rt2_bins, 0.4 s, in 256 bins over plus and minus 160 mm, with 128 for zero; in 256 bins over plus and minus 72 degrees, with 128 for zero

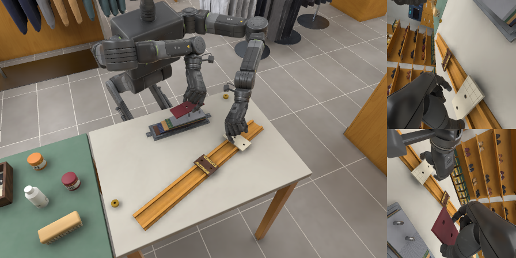R 437 -74 144, -5 -50 -86, 100 -10 0, 32, tips 14 14 124, 15 78 125, 6 45 63, -10 43 55, -22 42 50. L 623 32 47, 53 4 -85, -7 100 0, 45, tips 15 -6 125, 15 -87 125, 7 -44 74, -10 -40 66, -21 -39 59. Base. Camera 1026 -527 872, -50 40 -76, 63 78 0

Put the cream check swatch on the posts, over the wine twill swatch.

0 115 150 129 128 128 114 211 128 128 128 128 128 128 128 128 128 128 128 128 128 128 128 128 128 128 128 128 128 137 128 128 128 128 128 128 128 128 128 128 128 128 128 128 128 128 128 128
